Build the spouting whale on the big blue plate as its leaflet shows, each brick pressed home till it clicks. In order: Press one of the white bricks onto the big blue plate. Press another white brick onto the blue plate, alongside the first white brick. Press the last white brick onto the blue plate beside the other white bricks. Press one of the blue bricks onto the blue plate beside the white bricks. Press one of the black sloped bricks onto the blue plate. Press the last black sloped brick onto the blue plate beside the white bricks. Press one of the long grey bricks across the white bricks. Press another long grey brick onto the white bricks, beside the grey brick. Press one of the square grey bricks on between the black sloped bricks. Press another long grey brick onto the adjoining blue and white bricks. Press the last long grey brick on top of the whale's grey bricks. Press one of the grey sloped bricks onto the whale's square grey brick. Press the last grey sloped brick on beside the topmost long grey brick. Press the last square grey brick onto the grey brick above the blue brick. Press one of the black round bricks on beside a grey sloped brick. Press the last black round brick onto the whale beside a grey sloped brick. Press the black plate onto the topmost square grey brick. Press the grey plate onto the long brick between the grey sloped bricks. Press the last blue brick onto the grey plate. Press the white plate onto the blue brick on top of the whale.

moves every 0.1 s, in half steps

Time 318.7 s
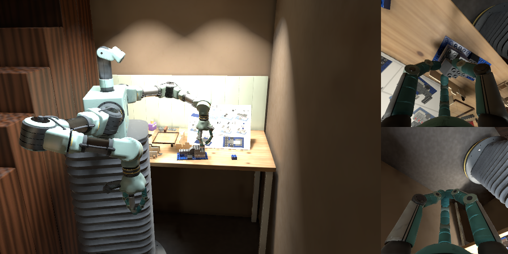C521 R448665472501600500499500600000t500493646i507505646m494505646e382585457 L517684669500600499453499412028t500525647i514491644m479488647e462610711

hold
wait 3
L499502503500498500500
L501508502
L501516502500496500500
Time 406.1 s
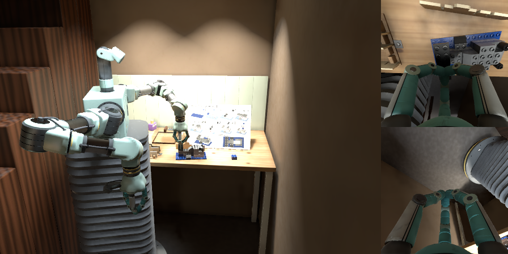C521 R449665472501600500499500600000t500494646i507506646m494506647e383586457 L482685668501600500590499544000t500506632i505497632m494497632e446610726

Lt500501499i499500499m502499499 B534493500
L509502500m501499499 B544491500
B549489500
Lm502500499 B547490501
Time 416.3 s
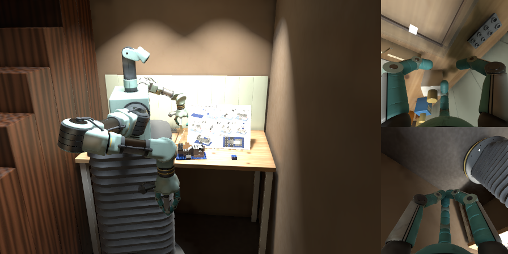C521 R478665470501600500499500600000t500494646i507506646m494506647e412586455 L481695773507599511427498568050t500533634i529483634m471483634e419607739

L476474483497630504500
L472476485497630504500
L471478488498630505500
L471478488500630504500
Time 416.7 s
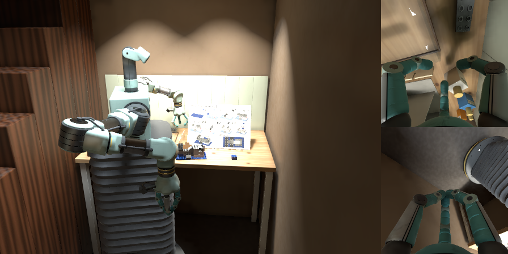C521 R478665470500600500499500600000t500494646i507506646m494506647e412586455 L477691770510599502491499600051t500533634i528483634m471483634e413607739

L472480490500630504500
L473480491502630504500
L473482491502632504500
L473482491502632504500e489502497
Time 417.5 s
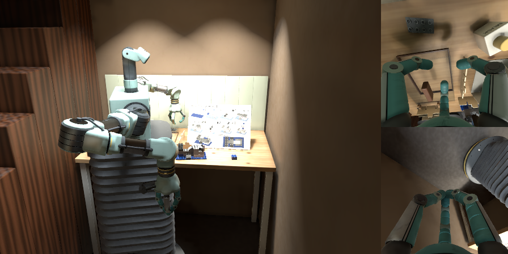C521 R478665470501600500499500600000t500494646i507506646m494506647e412586455 L469686767502600495596499529051t500533634i528483634m471483634e408606738

L495490494504630500500
L513498500504630500500
L525508505504630498500
L534512509504630498500
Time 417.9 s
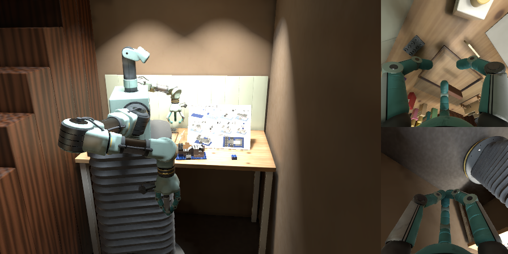C521 R478665470500600500499500600000t500494646i507506646m494506647e412586455 L469685767499600497586500450051t500533634i528483634m471483634e410606738

L537516515504630498500
L536520526503624496500
L529530548503594496500
L522536568501560497500
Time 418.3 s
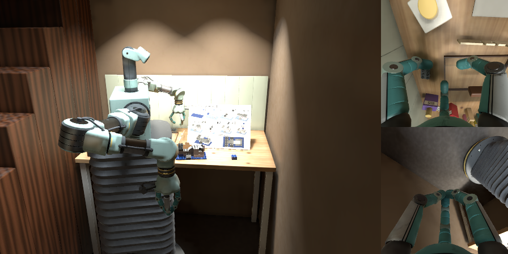C521 R478665470500600500499500600000t500494646i507506646m494506647e412586455 L475689771499600499535499406051t500533634i528483634m471483634e417607739

L508534572
L497526564
L493514542
Rt500504498 L492506524
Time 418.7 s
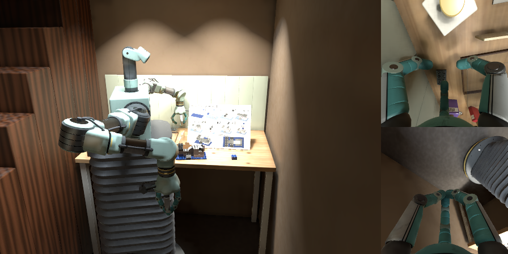C521 R478665471500600500499500600000t500494646i507506646m494506647e412586455 L476694782500600499524499403051t500533634i528483634m471483634e427609739

L496500509502500499500
hold
hold
hold
hold
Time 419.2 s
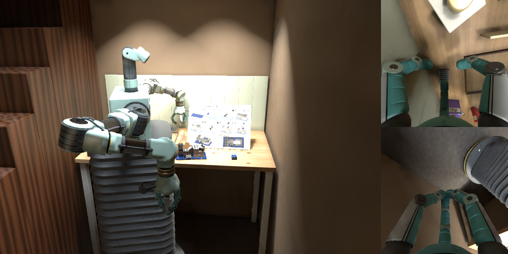C521 R478665470501600500499500600000t500494646i507506646m494506647e412586455 L476694783500600500523500403051t500533634i528483634m471483634e428610739

hold
hold
L498496496
hold
L498496496
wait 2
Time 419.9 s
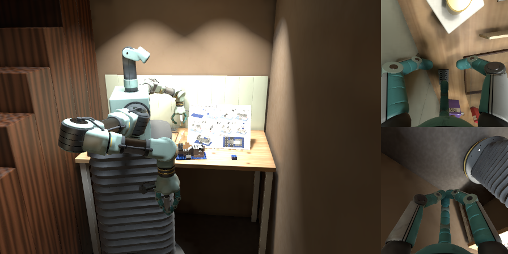C521 R478665470500600500499500600000t500494646i507506646m494506647e412586455 L476694783500600500524500403051t500533634i528483634m471483634e427609739

L502474474t500495498i497502498m504502498
L505446450t500494498i496502498m505503498
L510410420i497502499m504503499
L513386408500494500500t500499500i495503500m504503500
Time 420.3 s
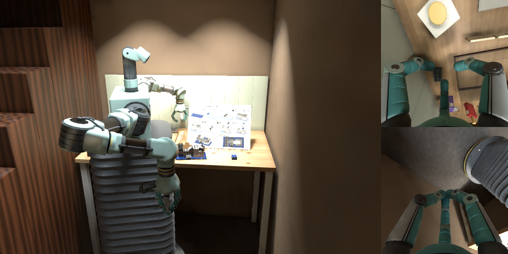C521 R478665471500600499499501600000t500494646i507506646m494506647e412586455 L477686775500600500523500403041t500528632i525485633m475486632e421607739

L510380416498460501500m504502500
L509390435495420503500t500497500i496503500m504502500
L506406459491386505500t500494500i495503500m504502500
L505420475490372503500i495503500m504502500
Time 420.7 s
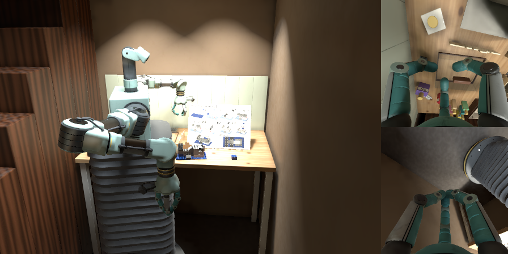C521 R478665470501600500499500600000t500494646i507506646m494506647e412586455 L479668764500600497562498421030t500524633i519489633m480488633e415605739

L502430486490366503500t500496500i495503500m504503500
L498434492489364501500t500497500i495503500m504503500
L495438498490364498500t500497500i495503500m504503500
Re499500498 L495440503489364497500t500496500i495503500m504502500e483504498
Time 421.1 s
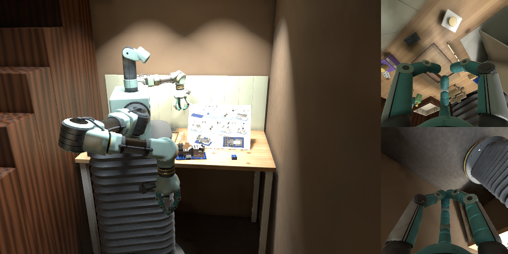C521 R478665470500600500499500600000t500494646i507506646m494506647e412586455 L479658763503600493599496486019t500520633i513492633m485492633e414604739

L493444508490364494500t500496500i495503500m505502500
L494452514492364493500t500495500i495503500m505502500
L491472522494362492500t500495500i495503500m505502500
L491496530495364491500t500495500i495503500m504503500
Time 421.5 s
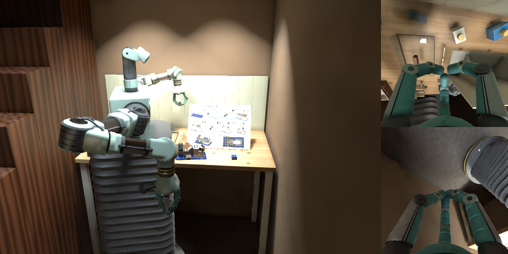C521 R478665470501600500499500600000t500494646i507506646m494506647e412586455 L479652765512599494586493550008t500515633i508495633m490494633e410605738

L490516532497364490500t500495500i495503500m504503500e469516493
L492530531500364491500t500495500i497502499m504503500e471518492
L491538527502362490500t500495500m505503500e476520492
L494542523504362491500t500495500i498501499e481518494
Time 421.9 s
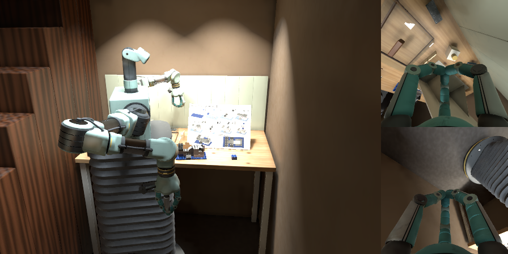C521 R478665470501600500499500600000t500494646i507506646m494506647e412587455 L478656771517598505528490596000t500509633i506497634m493496634e405607737

L494546519504362491500t500498499i496502498m503501498
L495550516507364492500t500497497i494503496m505503496
L497554511508364494500t500497497
L499558507509364495500
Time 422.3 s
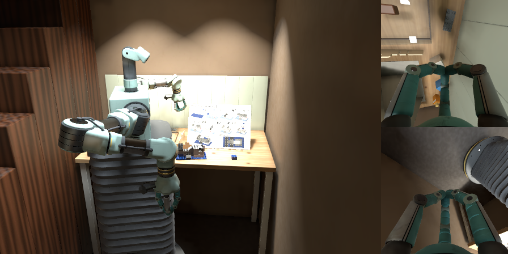C521 R478665470500600500499500600000t500494646i507506646m494506647e412586455 L477665775510597522445487583000t500508633i506497634m493497634e405609737

L497564506509364495500
L491570509510366497500
L474584525509384500500
L459598539507408501500
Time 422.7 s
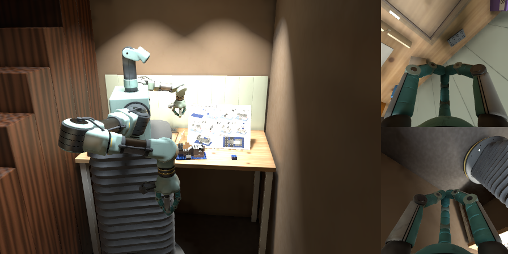C521 R478665470500600500499500600000t500494646i507506646m494506647e412586455 L475678777492596528405485526000t500508633i506497634m493497634e413607739

L443604555504442500500
L437596560i495502496m506502496
L441576555
L454554542
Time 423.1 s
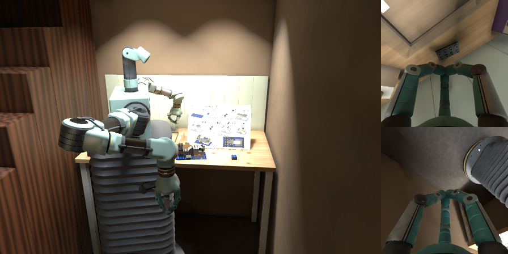C521 R478665470501600500499500600000t500494646i507506646m494506647e412586455 L466692786487595527402484508000t500508633i506497634m493497634e417607739

L471532526502500499500
L484516513
hold
hold
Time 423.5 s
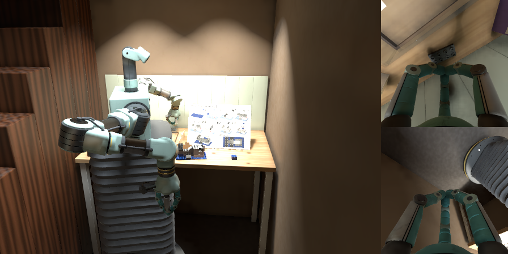C521 R478665470500600500499500600000t500494646i507506646m494506647e412586455 L462697789487595528402484508000t500508633i506497634m493496634e418608739

hold
hold
Li495501496
Lt500498498
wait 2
L498506501
L498516501
L498526501
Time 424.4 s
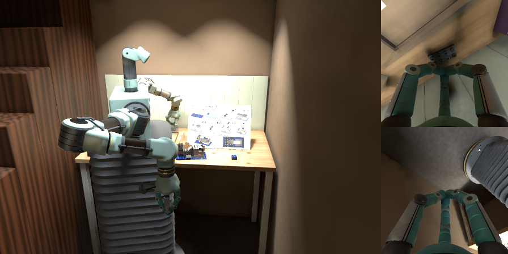C521 R478665470501600500499500600000t500494646i507506646m494506647e412586455 L462698789487595528402484508000t500508633i506497634m493496634e418608739

L500532500500498500500
L500532500
L499530498
L497524499
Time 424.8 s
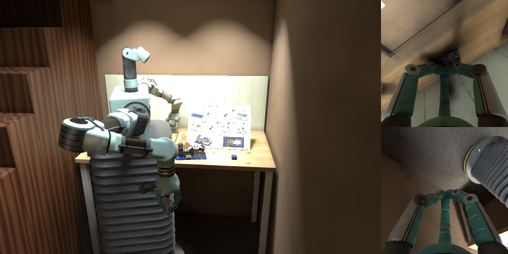C521 R478665470500600500499500600000t500494646i507506646m494506647e412586455 L462704790487595527402484507000t500508633i506497634m493496634e422609739

L497518499
hold
hold
Li496501498m505502497
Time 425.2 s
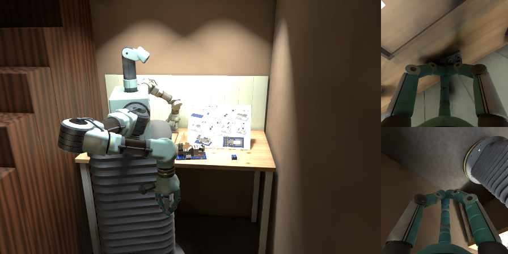C521 R478665470501600500499500600000t500494646i507506646m494506647e412586455 L463705789487595527401485507000t500508632i505497633m493497633e423609739

Lm504502497
L498506501i497501498
Lm504502497
L500506500t500498499
L504504498m504502497
L510504497i498501498
L517502493t500498499m503502497
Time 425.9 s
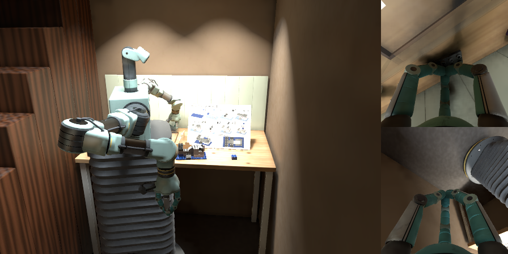C521 R478665470501600500499500600000t500494646i507506646m494506647e412586455 L463705789487595527401485507000t500509632i505498632m493497633e424609739

L523502492t500499499i498500498
L528502490
L531502491
L533498490m503502498
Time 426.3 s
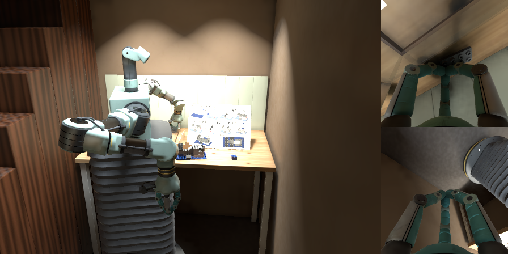C521 R478665471500600500499500600000t500494646i507506646m494506647e412586455 L468706788487595527402484507000t500509632i506497632m493497633e427610739

L535498489
L536498486
L536502486
L537502485
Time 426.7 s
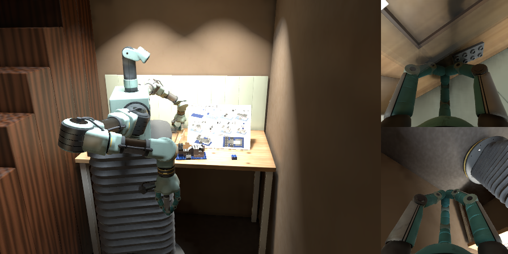C521 R478665470501600500499500600000t500494646i507506646m494506647e412586455 L474706786487595527401484507000t500509632i506497632m493497633e432610739

L536504488
L535504489
L530504489
L527504491
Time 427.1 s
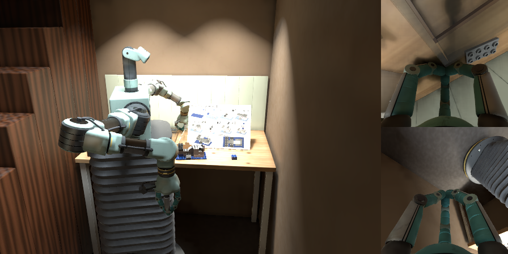C521 R478665470500600500499500600000t500494646i507506646m494506647e412586455 L480707784487595527402484507000t500509632i506497632m493497633e437611738

L522504491
L519502493
hold
L507502496
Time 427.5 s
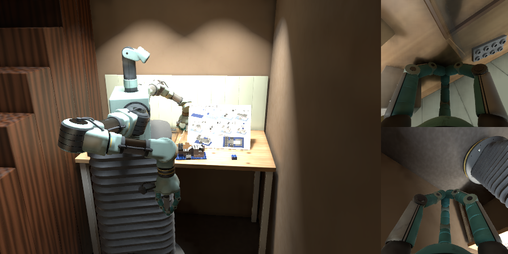C521 R478665470501600500499500600000t500494646i507506646m494506647e412586455 L482707783487595527401485507000t500509632i506498632m493498633e440612738

L502502499
hold
hold
L494492501i498500499m502501498
L489484501500502500500t500505501i505496501m496498500
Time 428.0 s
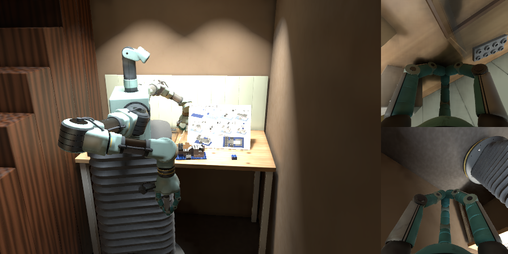C521 R478665470500600500499500600000t500494646i507506646m494506647e412586455 L483707783487595527401485507000t500509632i506497632m493497633e440612737

L483476502496504497500t500517503i517489502m484491502
L480470501491508496500t500524502i524485502m477487502
L480468501485512492500t500519501i520488501m481489501
L480468501479514490500
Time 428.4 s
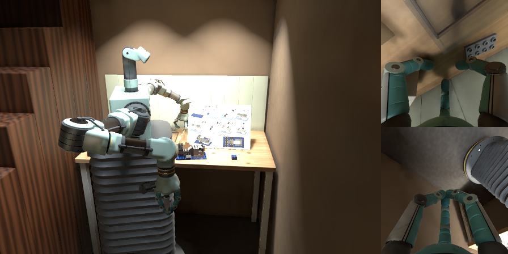C521 R478665470500600500499500600000t500494646i507506646m494506647e412586455 L481703783490597524402487511045t500532634i526484634m473486634e435610738

L483470502477516490500t500503500i504498500m496497500
L485472501477516490500m500499500
L486474503476516492500t500499500i499501500
L485474501478516491500
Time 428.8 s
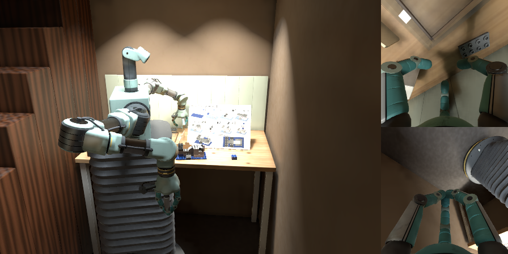C521 R478665470501600500499500600000t500494646i507506646m494506647e412586455 L478699784497599511402494521053t500534634i530482634m470484634e430609739

L485474501479514495500
L483476502484510495500t500499500m501500500
L488478502489506497500
L489480501i499500500
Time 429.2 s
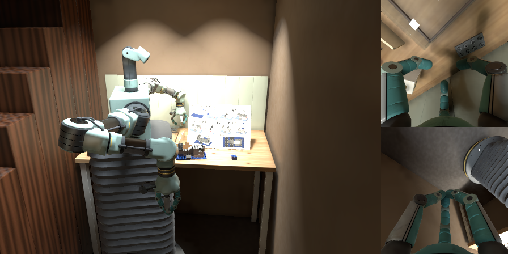C521 R478665470501600500499500600000t500494646i507506646m494506647e412586455 L476696784500600501404499528050t500533634i529483634m472483634e429608739

L493484499
Lm499500500
L496494500
hold
Lm499500500
Lm498500500
hold
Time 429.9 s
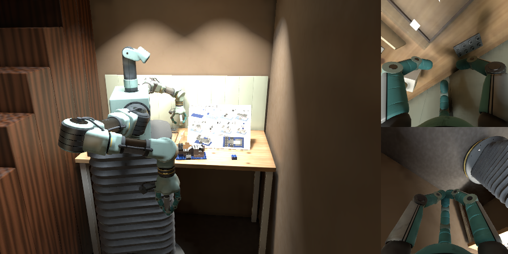C521 R478665470500600500499500600000t500494646i507506646m494506647e412586455 L475694784500600501404500529050t500533634i529483634m472483634e428608739

hold
L500484487t500495498i496503498m503503498
L499472471
L489456456m504502499
L472452454500494500500t500499500i496503500m505502500
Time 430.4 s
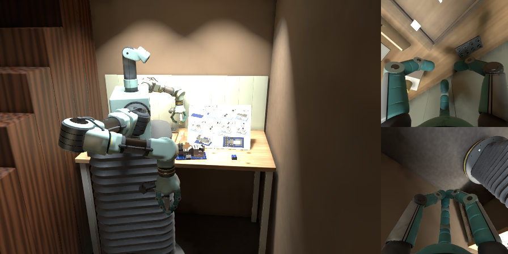C521 R478665471500600500499500600000t500494646i507506646m494506647e412586455 L475691780500600500404500529042t500528632i525486632m475486632e423607739

L445460468500472500500i496502500m504502500
L422476489500448500500t500496500i496502500m504503500
L411496510497428499500t500494500i496502500m504503500
L410510522497422499500i496502500m504502500
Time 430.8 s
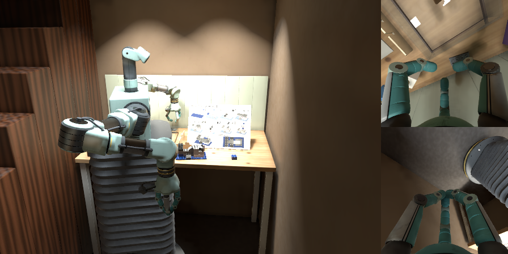C521 R478665470501600500499500600000t500494646i507506646m494506647e412586455 L465686777500600501400500507032t500525633i521488632m480488633e410607738

L416522530497434499500t500497500i496502500m504502500
L425530534500454500500t500497500i496502500m504502500e470512491
L439532534500474500500t500497500i496502500m504502500
L452532529t500496500i496503500m504503500
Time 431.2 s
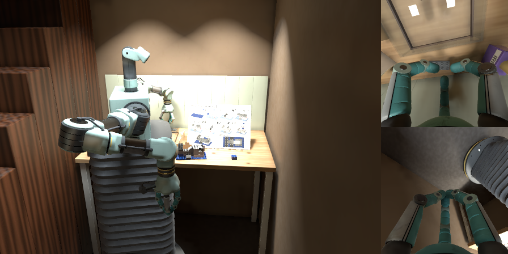C521 R478665470500600500499500600000t500494646i507506646m494506647e412586455 L452691783500600500403500476022t500521633i516491633m484491633e404609737

L465528525t500496500i496503500m504503500
L474522520t500496500i496503500m504503500
L484514513t500496500i496502500m505502500
L490506507t500495500i495502500m505502500
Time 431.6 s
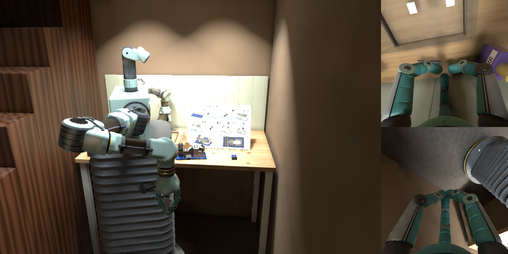C521 R478665470501600500499500600000t500494646i507506646m494506647e412586455 L448695786500600500403500474010t500516633i511494633m490494632e405609737

Lt500495500i495502500m504503500
L496500502t500495500i496503500m504503500
Lt500495500i496503500m504503500
Lt500495500i496502500
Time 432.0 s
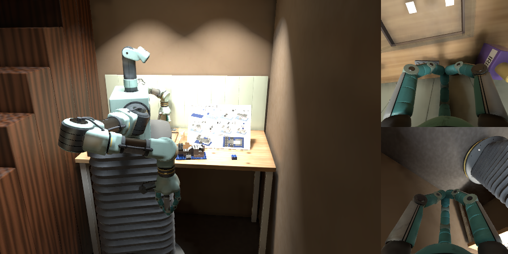C521 R478665471501600500499500600000t500494646i507506646m494506647e412586455 L447696787500600500403500474001t500510633i508496633m494497633e406609737

Lt500494499m503501499
Lt500497498i495502497m505502497
Lt500497497i494503496m506503496
Lt500497497
hold
Li494503496
L501502497
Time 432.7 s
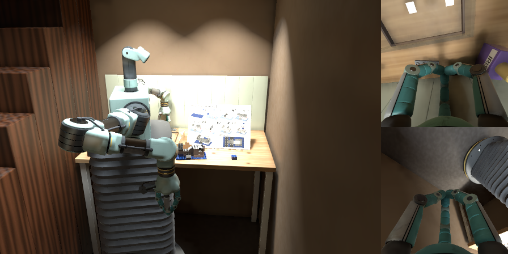C521 R478665470501600500499500600000t500494646i507506646m494506647e412586455 L447696787500600500403500474000t500508633i507496634m494497634e406609737

L500510496
L500522496
L500534496
L501540497
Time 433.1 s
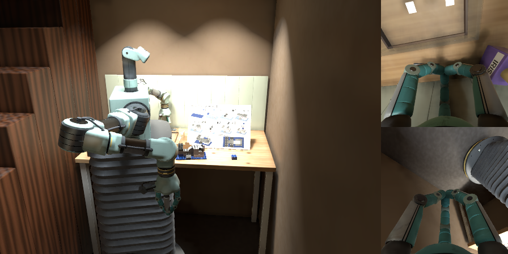C521 R478665470501600500499500600000t500494646i507506646m494506647e412586455 L447700786500600500403500474000t500508633i507496634m494497634e408609738

L499542498
L499536498
L497526499
L499516498
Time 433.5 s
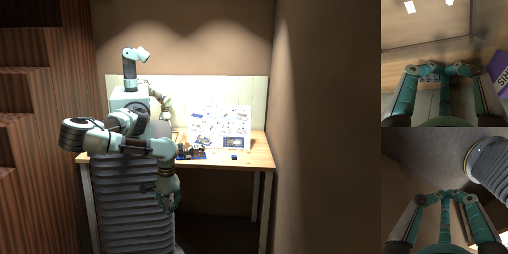C521 R478665471500600500499500600000t500494646i507506646m494506647e412586455 L448706786500600500403500474000t500508633i507496634m494497634e412609738

Lm505502496
L501502497
L503498496t500497498
L509498495
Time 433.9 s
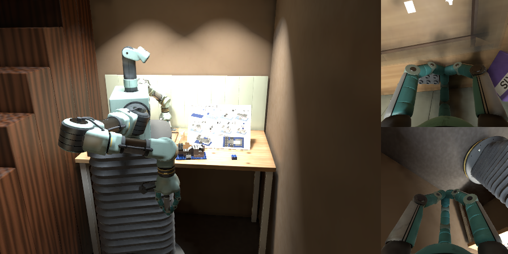C521 R478665470501600500499500600000t500494646i507506646m494506647e412586455 L448707786500600500403500474000t500508633i506497634m494497634e414609739

L515498494i495503496
L523498492498500501500
L527496491497500499500t500498498
L530496489496500500500
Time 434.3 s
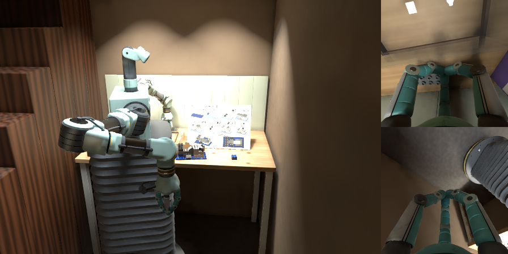C521 R478665470500600500499500600000t500494646i507506646m494506647e412586455 L452707785500600499403500474000t500508633i506497634m494497634e416609739

L532496488m504502497e523504501
L535498489496500500500e525506501
L536498488i496503496m504502497e527508500
Re497502499 L537496490496500500500e527510500
